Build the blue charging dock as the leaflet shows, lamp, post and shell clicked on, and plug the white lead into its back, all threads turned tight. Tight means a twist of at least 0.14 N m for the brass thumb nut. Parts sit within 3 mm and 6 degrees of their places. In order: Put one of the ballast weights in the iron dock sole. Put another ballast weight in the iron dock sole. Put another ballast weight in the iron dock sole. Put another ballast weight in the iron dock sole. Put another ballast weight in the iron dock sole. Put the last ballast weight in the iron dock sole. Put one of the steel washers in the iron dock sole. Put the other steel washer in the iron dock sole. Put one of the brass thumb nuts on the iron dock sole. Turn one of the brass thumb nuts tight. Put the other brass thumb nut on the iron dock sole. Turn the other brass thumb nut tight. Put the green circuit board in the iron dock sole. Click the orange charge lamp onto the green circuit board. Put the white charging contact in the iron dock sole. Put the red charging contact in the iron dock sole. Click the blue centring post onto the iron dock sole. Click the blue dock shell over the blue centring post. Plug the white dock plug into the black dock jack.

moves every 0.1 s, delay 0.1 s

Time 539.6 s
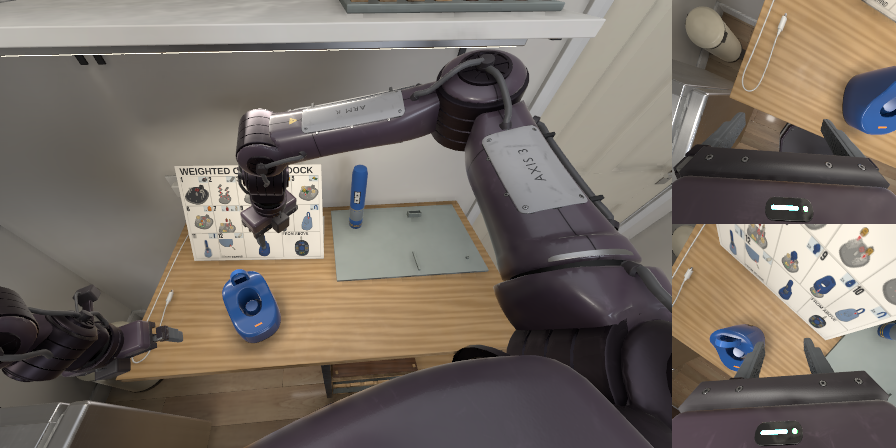C549 R462620348483597516565499576057e544532328 L402639286490597522592500540110e372541213

R539505531497484496504e517499500
R542503530497484496500e515497499
R543501530498483496503e512495498
R541500530499483496500
R537498531499483496500
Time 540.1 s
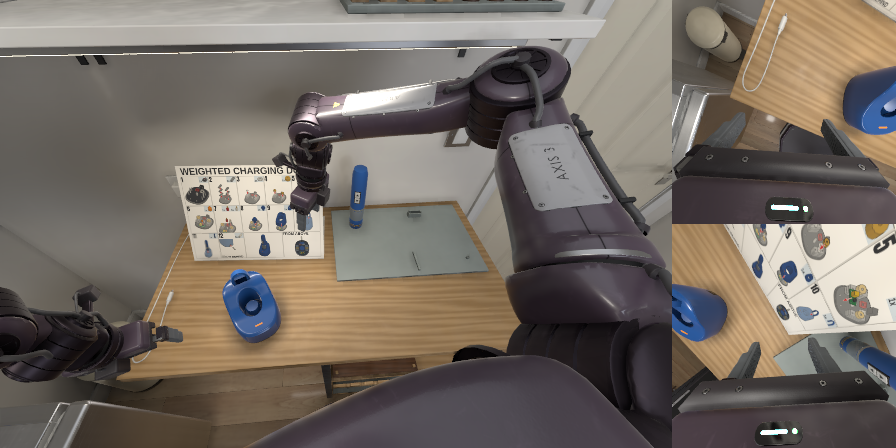C549 R483623365488599505538500593068e555531328 L402639286490597523592500540110e372542213

R530497532499483495500
R522495535499483495500
R512492537499483496500e463509503
R504492537500483496500
R501493530501486496500
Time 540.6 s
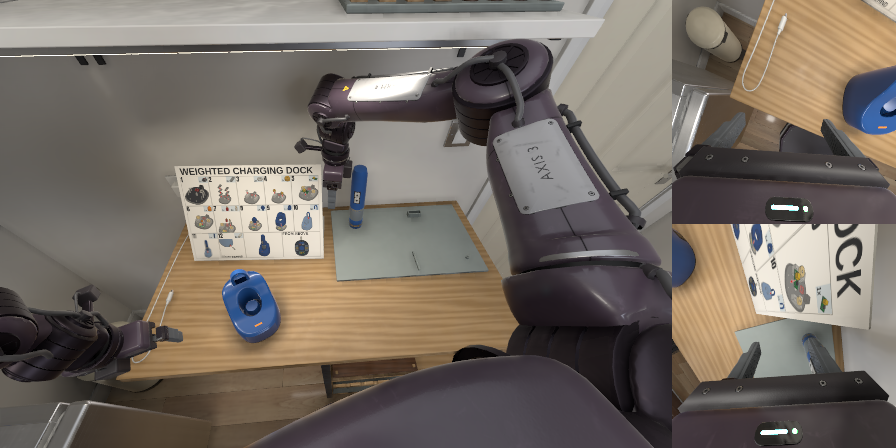C549 R497620385496600500506500600068e547531328 L402639286490597523592500540110e372542214

R499493523501490497500
R500495513501494498500
R500497505501496499500
R502499501
hold
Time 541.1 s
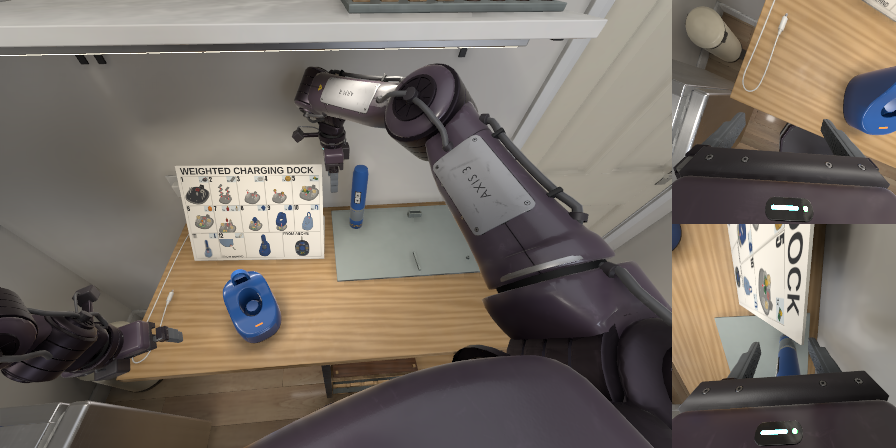C549 R497618396500600500488500599068e530536326 L402639286491597523592500540110e372542213

R503500498
hold
hold
hold
hold
R502500496
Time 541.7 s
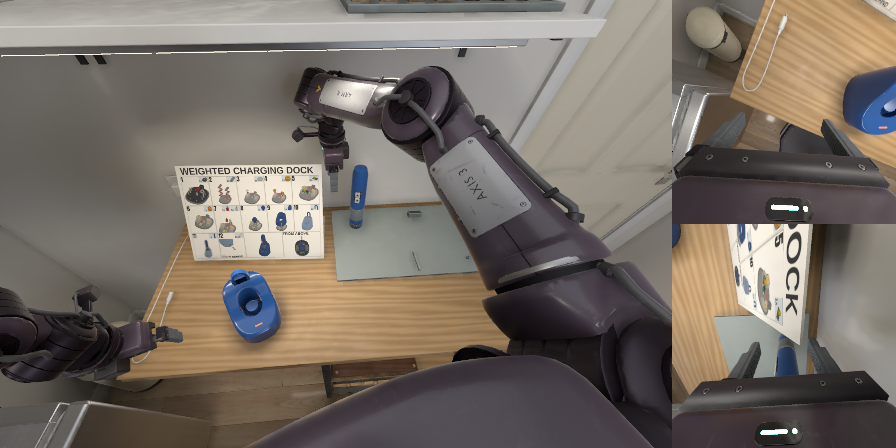C549 R497618397501600500488500599068e529536326 L402639286490597522592500540110e372542213

hold
R503500497
hold
hold
R510500499
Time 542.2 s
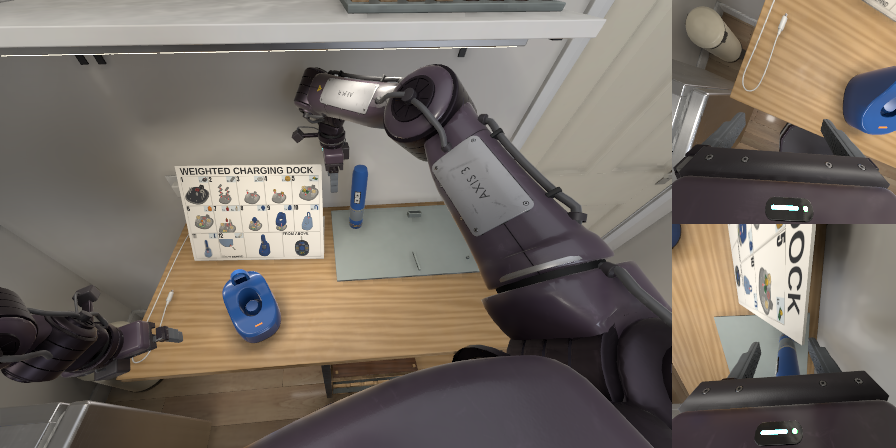C549 R497618396501600500488500599068e530536327 L402639286490597522592500540110e372542213

R518501500500500501500
R527502501
R533503502
R535503502e517505504
R533503502e515508504
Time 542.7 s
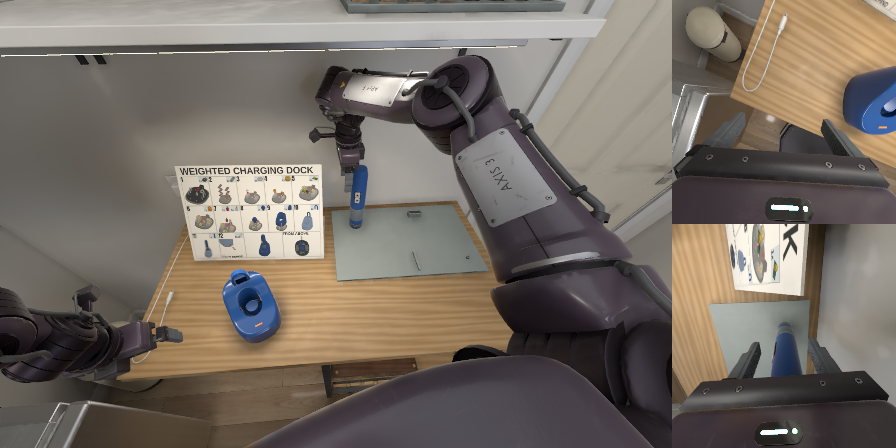C549 R509619398500600500488500599068e539534328 L402639286490597523592500540110e372542213

R524502501
R514500499
R506500498
hold
hold
